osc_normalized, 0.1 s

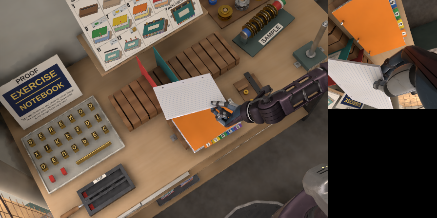R 480 -94 234, 94 32 -9, -19 30 -93, 0, tips 13 34 104, 20 44 105, 5 44 105, -8 34 48, -18 34 44. Base. Camera 140 264 1413, 34 -18 -92, -64 -76 -9

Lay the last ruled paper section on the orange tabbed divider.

[-0.041, -0.041, -0.093, -0.058, -0.037, 0.050, 1.00, 0.000, 0.000, 0.000, 0.000, 0.000, 0.000, 0.000, 0.000, 0.000, 0.000, 0.000, 0.000, 0.000, 0.000, 0.000, 0.000, 0.000, 0.000]
